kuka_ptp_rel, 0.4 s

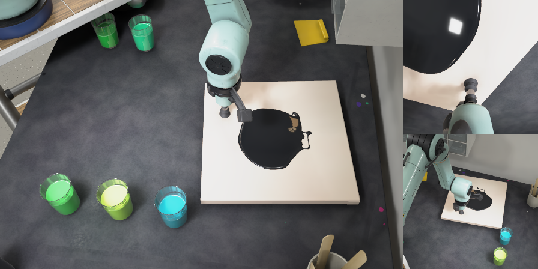R joints -37 55 0 108 1 18 36, 707 191 28, -1 0 -100, 0 -100 0, 0. Camera 1148 -153 763, -48 30 -82, 60 79 -6

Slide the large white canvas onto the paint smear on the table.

PTP_REL {A1 2.98, A2 1.69, A3 0.59, A4 -5.54, A5 -1.45, A6 3.86, A7 -1.28}
